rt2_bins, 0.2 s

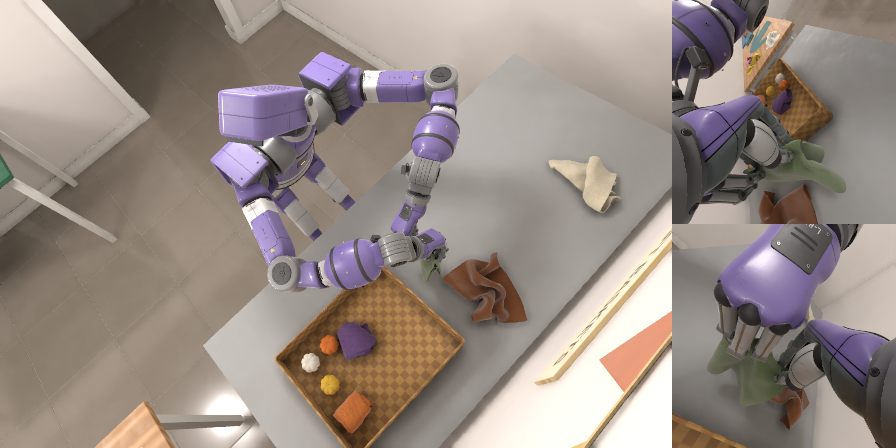R 584 -17 189, 21 -2 -98, 8 100 0, 3, tips 16 36 124, 20 54 125, 4 53 126, -13 48 122. L 506 -11 188, 27 -2 -96, 9 100 0, 4, tips 12 -33 124, 22 -53 126, 5 -52 127, -12 -49 122. Base. Camera 821 -360 1311, -41 20 -89, 73 66 -19

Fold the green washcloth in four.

0 128 128 128 128 128 128 255 128 128 128 128 128 128 128 128 128 128 128 128 128 128 128 128 128 128 254 128 128 128 128 128 128 128 128 128 128 128 128 128 128 128
